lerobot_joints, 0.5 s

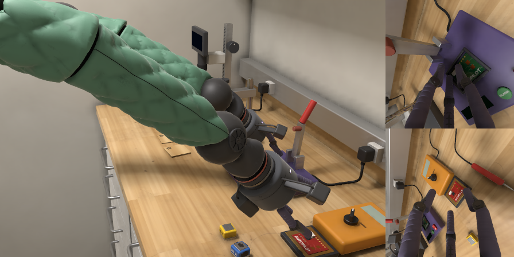R joints 8 16 55 58 135 -9 57, 731 -253 110, 69 4 -73, -36 -85 -39, 58. L joints -11 58 29 39 116 -27 23, 833 33 60, 67 3 -75, -38 -84 -38, 23. Torso joints 243. Camera 357 -754 539, 29 87 -41, 95 -32 0
{"right_j1.pos": 8.3, "right_j2.pos": 15.6, "right_j3.pos": 54.6, "right_j4.pos": 57.8, "right_j5.pos": 135.2, "right_j6.pos": -8.8, "right_j7.pos": 56.7, "right_grip.pos": 57, "left_j1.pos": -11.4, "left_j2.pos": 57.6, "left_j3.pos": 29.0, "left_j4.pos": 39.4, "left_j5.pos": 116.5, "left_j6.pos": -27.3, "left_j7.pos": 23.5, "left_grip.pos": 23, "t1.pos": 242.8}

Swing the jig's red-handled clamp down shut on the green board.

{"right_j1.pos": 8.3, "right_j2.pos": 15.5, "right_j3.pos": 54.6, "right_j4.pos": 57.8, "right_j5.pos": 135.2, "right_j6.pos": -8.8, "right_j7.pos": 56.7, "right_grip.pos": 57, "left_j1.pos": -13.0, "left_j2.pos": 51.0, "left_j3.pos": 29.8, "left_j4.pos": 44.1, "left_j5.pos": 117.6, "left_j6.pos": -28.7, "left_j7.pos": 23.1, "left_grip.pos": 42, "t1.pos": 242.9}
